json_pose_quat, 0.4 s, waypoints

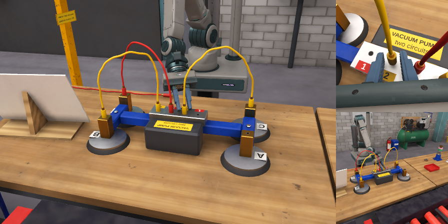R 644 -5 121, 72 27 -64, 35 -94 0, 26. Base. Camera 1528 135 606, -85 -19 -49, -19 98 -4
{"arm": {"position": [0.644, -0.005, 0.121], "rotation": [0.074, -0.892, -0.162, -0.415], "gripper": 0.026}, "base": [0.000, 0.000, 0.000]}

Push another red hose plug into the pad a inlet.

{"arm": {"position": [0.580, -0.022, 0.150], "rotation": [0.131, -0.909, -0.088, -0.385], "gripper": 0.038}}
